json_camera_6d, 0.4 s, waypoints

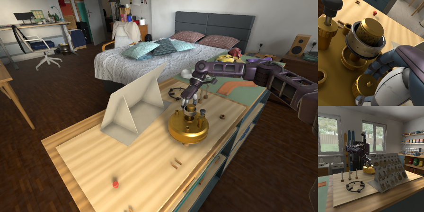R 154 13 769, 11 89 45, -82 34 -47, 30, tips 13 18 104, 20 60 105, 5 60 105, -8 33 53, -18 33 48. Base. Camera 573, -1 -82 -58
{"arm": {"position": [0.154, 0.013, 0.769], "rotation": [0.566, 0.317, -0.761, -0.817, 0.338, -0.467], "gripper": 0.030, "thumb": [0.013, 0.018, 0.104], "index": [0.020, 0.060, 0.105], "middle": [0.005, 0.060, 0.105], "ring": [-0.008, 0.033, 0.053], "little": [-0.018, 0.033, 0.048]}, "base": [0.000, 0.000, 0.000]}

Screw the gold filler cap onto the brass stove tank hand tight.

{"arm": {"position": [0.155, 0.013, 0.770], "rotation": [0.005, 0.427, -0.904, -1.000, 0.016, 0.002], "gripper": 0.014, "thumb": [0.014, 0.033, 0.101], "index": [0.019, 0.052, 0.104], "middle": [0.005, 0.052, 0.103], "ring": [-0.008, 0.033, 0.051], "little": [-0.017, 0.033, 0.045]}, "base": [0.000, 0.000, 0.000]}
